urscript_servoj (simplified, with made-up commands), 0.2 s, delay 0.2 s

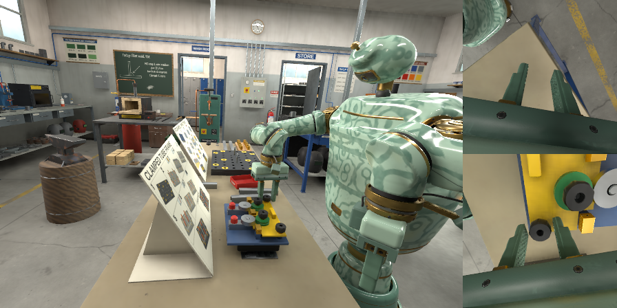R joints 83 16 -81 108 -145 122 130, 401 -12 934, 0 0 -100, 99 13 0, 36. L joints 91 89 -80 137 129 -113 -142, 321 360 986, 0 1 -100, 74 68 0, 33. Torso joints 303. Base. Camera 590 623 1264, -9 -96 -27, -100 8 5
right: servoj([1.4550, 0.2711, -1.4172, 1.8825, -2.5317, 2.1353, 2.2730])
right: rq_move(173)
left: servoj([1.5963, 1.5573, -1.3921, 2.3975, 2.2545, -1.9735, -2.4824])
left: rq_move(179)
set_torso([0.303])
set_base([0.000, 0.000, 0.0000])

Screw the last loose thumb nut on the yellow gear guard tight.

right: servoj([1.5943, 0.2833, -1.5581, 1.8833, -2.3206, 1.9251, 1.4195])
left: servoj([1.5962, 1.5581, -1.3923, 2.3973, 2.2537, -1.9727, -2.4838])
set_base([0.000, 0.000, 0.0002])
